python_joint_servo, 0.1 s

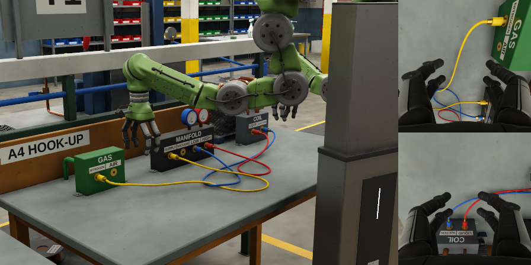R joints 1 -10 70 55 112 156 3, 504 -202 149, -1 -1 -100, -32 95 0, 50, tips 18 -33 147, 18 33 147, -18 33 147, -18 -33 147. L joints 49 -20 85 47 121 147 -94, 346 507 156, 0 0 -100, 97 26 0, 79, tips 18 48 147, 18 -47 147, -18 -48 147, -18 48 147. Torso joints 737. Base. Camera -1124 1128 609, 84 -48 -25, -49 -87 0
right.servo_j([0.009, -0.176, 1.221, 0.965, 1.960, 2.729, 0.059])
right.gripper.move(0.050)
right.move_thumb(0.018, -0.033, 0.147)
right.move_index(0.018, 0.033, 0.147)
right.move_middle(-0.018, 0.033, 0.147)
right.move_ring(-0.018, -0.033, 0.147)
left.servo_j([0.864, -0.345, 1.485, 0.818, 2.104, 2.569, -1.639])
left.gripper.move(0.079)
left.move_thumb(0.018, 0.048, 0.147)
left.move_index(0.018, -0.047, 0.147)
left.move_middle(-0.018, -0.048, 0.147)
left.move_ring(-0.018, 0.048, 0.147)
torso.move(0.737)
base.move(0.000, 0.000, 0.000)

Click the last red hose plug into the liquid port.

finish()
